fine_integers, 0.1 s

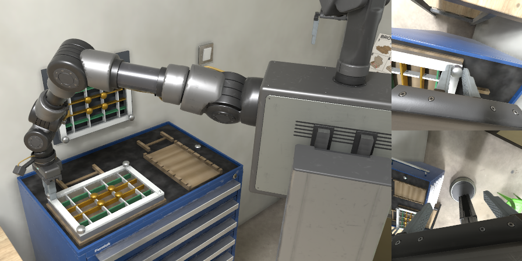R 488 11 497, 0 0 -100, 0 -100 0, 110. L 60 801 48, -1 0 -100, 55 83 0, 24. Base. Camera -797 114 850, 85 22 -49, 26 -96 3
48808,1148,49717,-31401,25,-4,11000,5974,80146,4827,-9043,-30030,28,2396,0,0,0

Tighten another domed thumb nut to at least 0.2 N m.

48840,1198,49706,-31400,25,-1,11000,5979,80179,4892,-10602,-29515,29,41,-3,-4,-2
